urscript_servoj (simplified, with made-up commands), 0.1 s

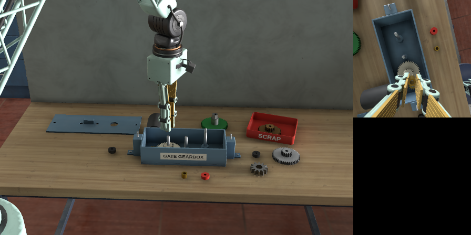R joints 41 33 114 -1 34 -107, 541 -443 133, -2 0 -100, -92 39 2, 16. Torso joints 150. Base. Camera -731 -521 884, 87 3 -50, 4 -100 1
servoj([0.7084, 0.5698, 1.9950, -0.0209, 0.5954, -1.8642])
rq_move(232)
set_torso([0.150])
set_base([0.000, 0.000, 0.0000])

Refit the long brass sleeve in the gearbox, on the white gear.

servoj([0.7063, 0.5943, 2.0004, -0.0010, 0.5481, -1.8785])
rq_move(237)
set_base([0.000, 0.000, -0.0001])
